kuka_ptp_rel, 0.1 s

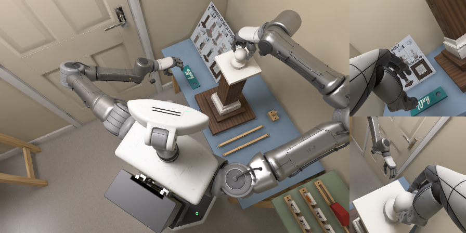R joints 99 58 -66 112 113 -62 -1, 563 -26 1209, 0 -2 -100, 19 98 -2, 27, tips 14 20 134, 16 80 135, 7 47 74, -10 43 65. L joints 18 80 -57 116 -17 -9 84, 542 300 860, 31 -21 -93, -76 53 -37, 54, tips 13 -16 134, 25 -86 135, 6 -86 135, -11 -86 131. Torso joints 719. Base. Camera -39 -141 1997, 27 25 -93, 51 -86 -8

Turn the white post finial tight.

R: PTP_REL {A1 2.33, A2 0.40, A3 -3.25, A4 3.35, A5 -8.23, A6 -0.94, A7 16.93}
R: GRIP(12.6)
R: SET_thumb({thumb_x 0.2, thumb_y -0.9, thumb_z -0.3})
R: SET_middle({middle_x 0.0, middle_y 0.0, middle_z -0.9})
R: SET_ring({ring_x 0.0, ring_y 0.5, ring_z -1.0})
